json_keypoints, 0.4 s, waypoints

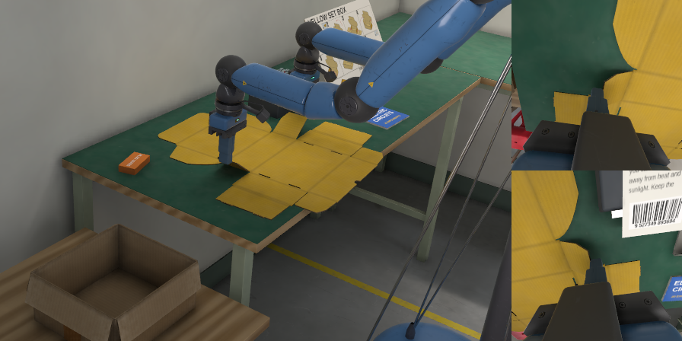R 596 -180 59, 1 -1 -100, -1 -100 1, 0. L 597 211 59, 0 1 -100, 0 -100 -1, 0. Base. Camera -257 1597 870, 43 -78 -46, -85 -52 8
{"right": {"points": [595.0, -178.7, 178.9, 595.9, -170.3, 58.8, 595.8, -190.3, 59.0]}, "left": {"points": [596.9, 209.4, 179.0, 596.5, 200.7, 58.9, 596.6, 220.7, 59.2]}, "base": [0.0, 0.0, 0.000]}

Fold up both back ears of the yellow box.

{"right": {"points": [596.1, -213.3, 152.1, 596.4, -192.6, 33.5, 596.2, -212.5, 31.7]}, "left": {"points": [596.2, 243.4, 152.0, 596.3, 222.3, 33.4, 596.3, 242.2, 31.6]}, "base": [0.0, 0.1, 0.000]}
